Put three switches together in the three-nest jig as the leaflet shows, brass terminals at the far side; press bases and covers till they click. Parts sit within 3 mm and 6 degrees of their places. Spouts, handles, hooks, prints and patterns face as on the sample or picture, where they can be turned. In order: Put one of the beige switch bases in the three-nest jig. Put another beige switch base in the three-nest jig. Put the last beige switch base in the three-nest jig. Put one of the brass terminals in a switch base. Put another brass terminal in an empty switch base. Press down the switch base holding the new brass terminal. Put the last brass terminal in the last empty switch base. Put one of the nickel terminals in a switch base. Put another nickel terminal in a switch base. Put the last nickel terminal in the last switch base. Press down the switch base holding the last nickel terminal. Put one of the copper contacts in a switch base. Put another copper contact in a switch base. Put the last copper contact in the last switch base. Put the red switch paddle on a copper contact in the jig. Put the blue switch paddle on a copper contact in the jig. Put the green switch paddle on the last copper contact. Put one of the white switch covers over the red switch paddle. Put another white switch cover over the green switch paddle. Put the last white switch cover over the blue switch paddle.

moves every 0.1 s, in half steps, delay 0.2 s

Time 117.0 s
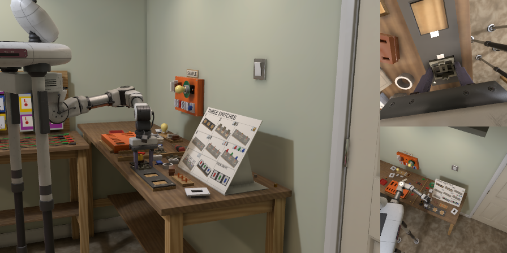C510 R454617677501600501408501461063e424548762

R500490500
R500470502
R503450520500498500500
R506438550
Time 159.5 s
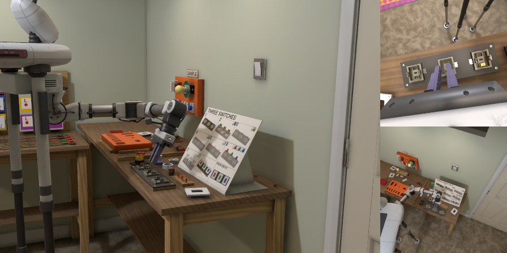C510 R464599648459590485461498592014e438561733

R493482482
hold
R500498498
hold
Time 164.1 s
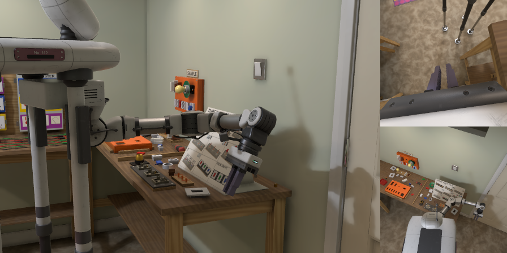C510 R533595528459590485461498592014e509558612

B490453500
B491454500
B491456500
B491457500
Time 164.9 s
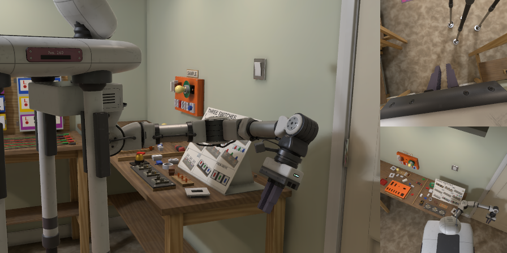C510 R552595495459590485461498592014e528558580

B492463500
B493465500
B493466500
B494468500
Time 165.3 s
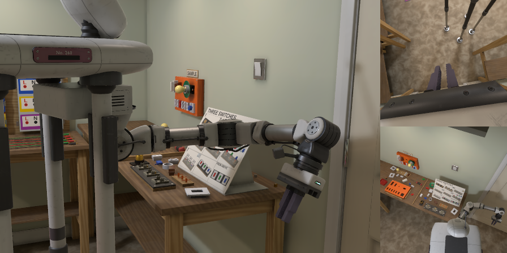C510 R559595483459590485461498592014e536558567

B494469500
B494471500
B494473500
B495476500
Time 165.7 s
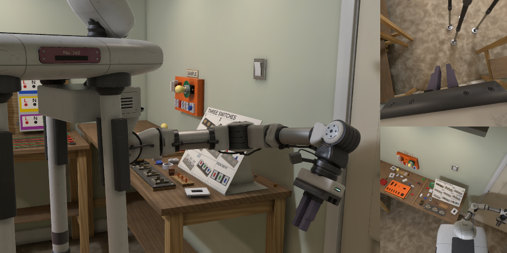C510 R567596471459590485461498592014e543558556

B496478500
B496480500
B496481500
B497483500
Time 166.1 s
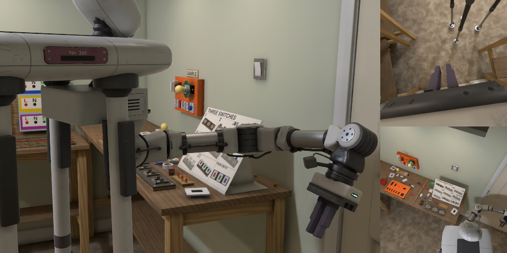C510 R571596464459590485461498592014e548558547

B497486500
B498488500
B498491500
B498493500
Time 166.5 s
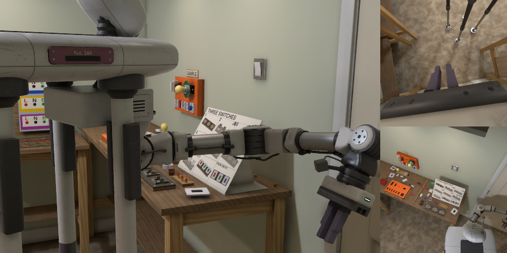C510 R575596458459590485461498592014e551558542

B499495500
hold
hold
hold
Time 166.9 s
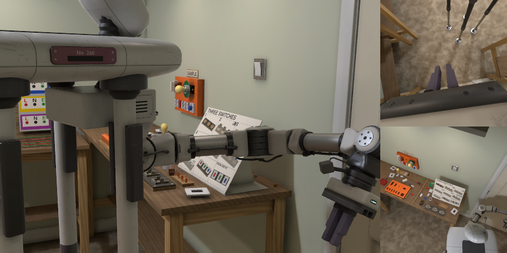C510 R576595455459590485461498592014e552558540

hold
hold
hold
hold
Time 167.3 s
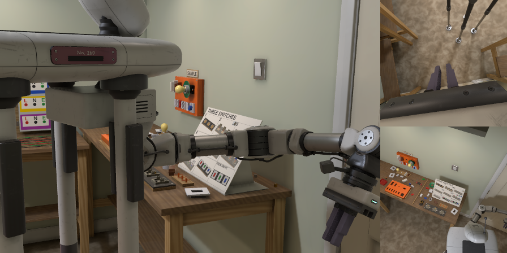C510 R576596455459590485461498592014e552558540

R498498496
R496494490496498502500
R493490484494496506500
R489486478490494508500e502520496
R485482472488494510500e502526494
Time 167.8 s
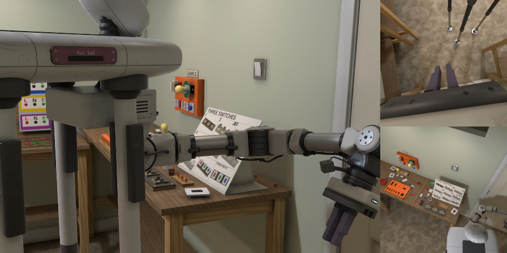C510 R576594454458589482460499592014e553559540

R483476467486492512500e502530490
R481470463484490515500e502532488
R479462461481488517500e502530488
R479458459479486521500e500538488
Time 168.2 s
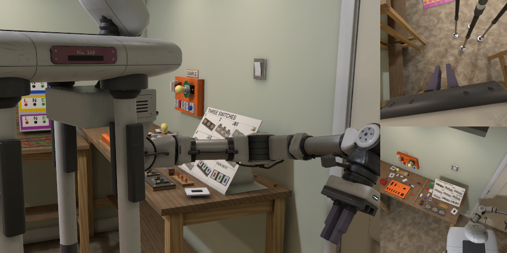C510 R572589447452583471455505589014e553565538

R479448461477486525500e498546486
R479444463477486529500e497550484
R481438469475484533500e497552484
R485432476475484537500e493556484
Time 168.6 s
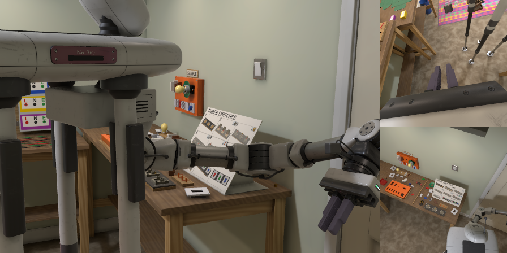C510 R567579439442568455445509583014e553573535

R488428486475484541500e491562482
R496426496473486545500e487566480
R504426508472486551500e483570479
R511426520472486555500e479572479
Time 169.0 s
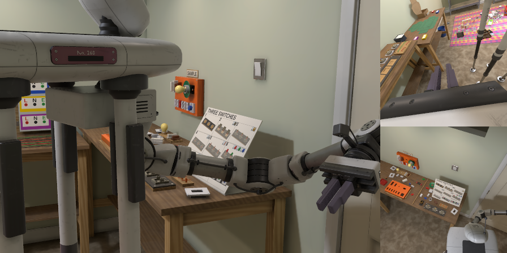C510 R565565436433541438434505575014e551585532

R521432537474488559500e475574479
R530440553472492561500e471576477
R540450557474494561500e471570471
R539460535482498549500e477548453
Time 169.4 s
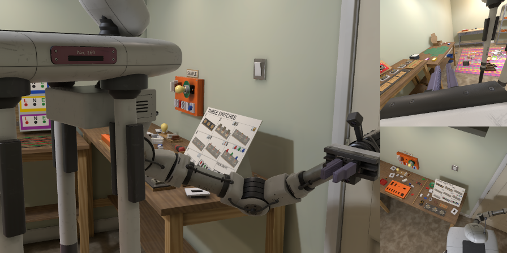C510 R570549445431494428429487570014e546600527

R532468499495504536500e490518430
R525476467501508530500e495500412
R521484453503510530500e493496406
R518494447505512532500e485498405
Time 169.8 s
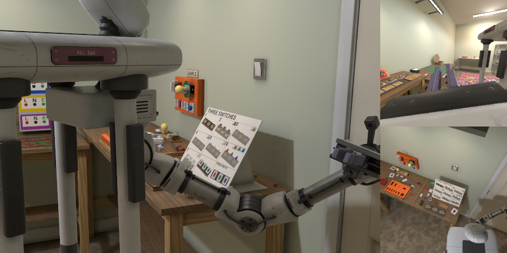C510 R576543445433475430435473571014e543605515

R514504442507514536500e479500403
R510514436509518540500e473498403
R502526430509522542500e465500405
R492538424511526544500e459502409
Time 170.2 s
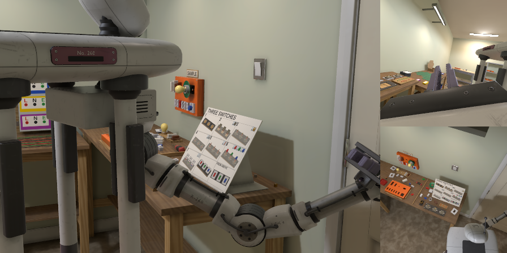C510 R579543434434461435452455575014e539605495

R483548417511530546500e453502410
R480528439497530542500e451500418
R497464518453514533500e458500435
R524408619409490521500e469500457
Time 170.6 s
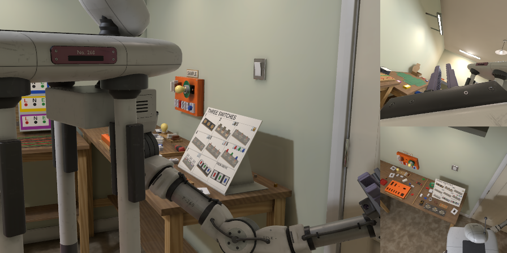C510 R576551419437444446485441579014e529605477

R542400689387472518500e479498471
R545432718385466520500e481498475
R541472727387466524500
R534508741391470525500
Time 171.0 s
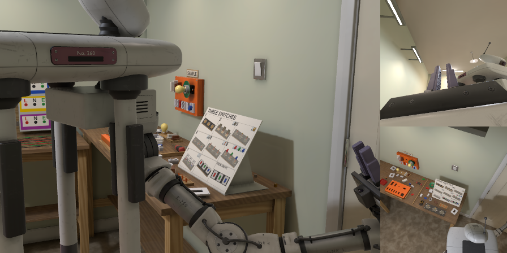C510 R583534450453412491478502598014e524605470

R530530767401484517500
R521542801412500499500e530474513
R500556820423510478500e547464529
R474576811431512460500e555460540
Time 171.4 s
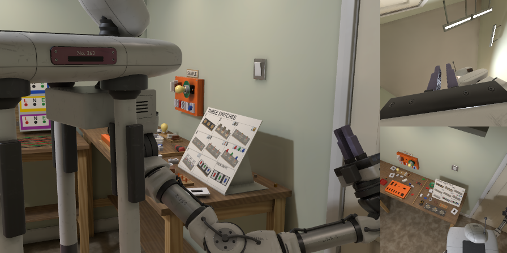C510 R591539502463420547465559573014e524603469

R449598785440508448500e553462544
R432616752446504438500e551462546
R421628718454498431500e545464545
R416634683460494427500e541464545
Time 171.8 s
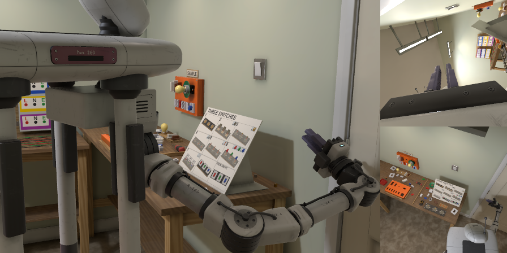C510 R584558560447462576494591541014e534596477

R421632644466490425500e535462539
R445618592473490419500e527452521
R483596537477496415500e516442495
R520572489481500413500e503430468
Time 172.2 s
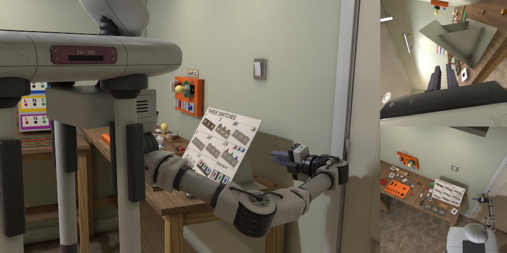C510 R570585590436512576540590519014e541588484

R543554459481500415500e493426456
R552544446480496421500e489426456
R552536442480494427500e485432458
R552530440482492433500e483438461
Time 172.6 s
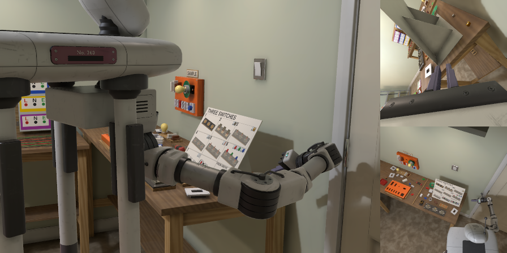C510 R577598584456556570584554509014e541574477

R550522442482490441500e487442468
R546516443480488447500e487450476
R542512447481488453500e485456478
R535510453483488459500e485458480
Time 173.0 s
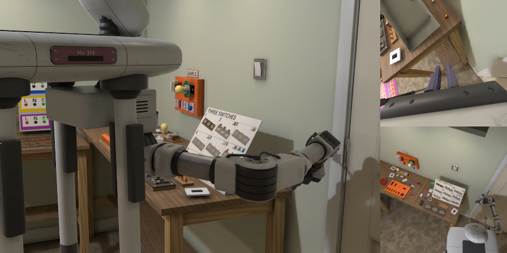C510 R587603571481579559598516510014e537563470

R531506457485488468500e487466484
R525500465487490474500e490472490
R521502471489492480500e490476492
R515500478491494484500
